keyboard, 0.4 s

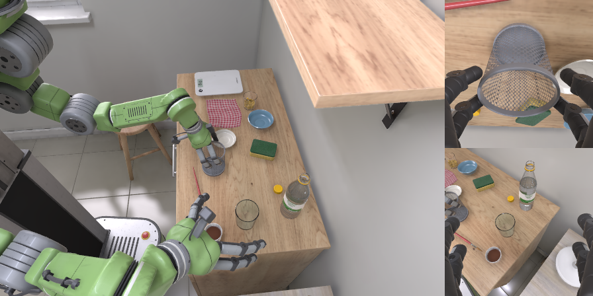R 7 530 200, 53 63 56, 74 -2 -67, 126, tips 18 -74 147, 18 74 147, -18 74 147, -18 -74 147. L -38 757 552, 34 94 5, -13 0 99, 86, tips 18 53 147, 18 -48 147, -18 -48 147, -18 48 147. Camera 852, 0 80 60, 100 0 0

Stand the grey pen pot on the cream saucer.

L> f12 x23 thumb 0 -10 0 index 0 18 -2 middle 0 18 -2 ring 0 -18 -2
